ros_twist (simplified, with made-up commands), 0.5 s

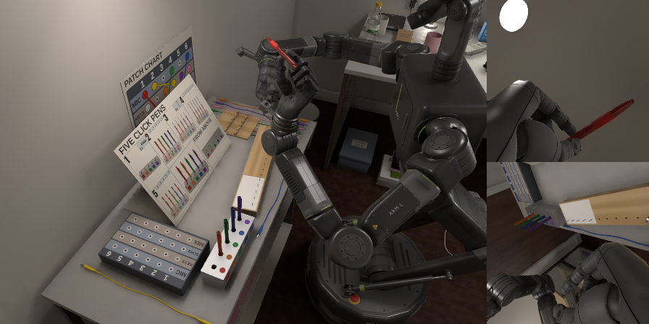R 488 -60 1047, -37 87 32, 22 41 -88, 4, tips 15 33 124, 16 61 125, 6 43 75, -10 40 66, -21 39 60. L 448 215 1319, 39 26 88, 77 43 -47, 0, tips 16 -37 125, 16 -56 126, 6 -44 67, -10 -42 59, -22 -41 53. Base. Camera 441 916 1695, 10 -71 -70, -99 -14 0

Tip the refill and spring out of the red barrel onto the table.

right_twist: {linear: {x: 0.000, y: 0.000, z: 0.000}, angular: {x: 0.00, y: 0.00, z: 0.00}}
right_gripper: {position: 0.004}
right_thumb: {thumb_x: 0.000, thumb_y: 0.000, thumb_z: 0.000}
right_index: {index_x: 0.000, index_y: 0.000, index_z: 0.000}
right_middle: {middle_x: 0.000, middle_y: 0.000, middle_z: 0.000}
right_ring: {ring_x: 0.000, ring_y: 0.000, ring_z: 0.000}
right_little: {little_x: 0.000, little_y: 0.000, little_z: 0.000}
left_twist: {linear: {x: 0.299, y: 0.166, z: -0.263}, angular: {x: -1.07, y: 1.79, z: -0.07}}
left_gripper: {position: 0.000}
left_thumb: {thumb_x: 0.000, thumb_y: 0.000, thumb_z: 0.000}
left_index: {index_x: 0.000, index_y: 0.000, index_z: 0.000}
left_middle: {middle_x: 0.000, middle_y: 0.000, middle_z: 0.000}
left_ring: {ring_x: 0.000, ring_y: 0.000, ring_z: 0.000}
left_little: {little_x: 0.000, little_y: 0.000, little_z: 0.000}
cmd_vel: {linear: {x: 0.000, y: 0.000}, angular: {z: 0.000}}
